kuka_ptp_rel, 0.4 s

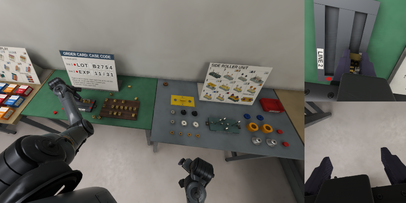R joints -2 10 -36 114 24 -109 13, 350 -100 922, 0 0 -100, 0 -100 0, 94. L joints 10 27 77 71 8 -94 39, 180 795 923, 10 7 -99, 81 57 12, 21. Torso joints 548. Base. Head 42 59. Camera 211 46 1666, 39 35 -85, 67 -74 0

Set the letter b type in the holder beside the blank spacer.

L: PTP_REL {A1 0.14, A2 -0.33, A3 0.18, A4 -1.82, A5 0.00, A6 2.13, A7 -0.16}
L: GRIP(0.0)
